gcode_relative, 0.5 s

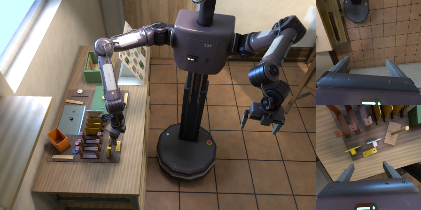R 478 -367 1004, 0 -7 -100, -100 5 0, 87. L 543 286 1405, 0 0 -100, 0 100 0, 110. Base. Camera 1205 45 2266, -61 -15 -77, -24 97 -1

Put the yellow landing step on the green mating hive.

T1 G91 G1 X-7.5 Y-16.1 Z-69.5 A-0.5 B0.5 C14.1 S83.6
T2 G91 G1 X0.0 Y-0.3 Z0.0
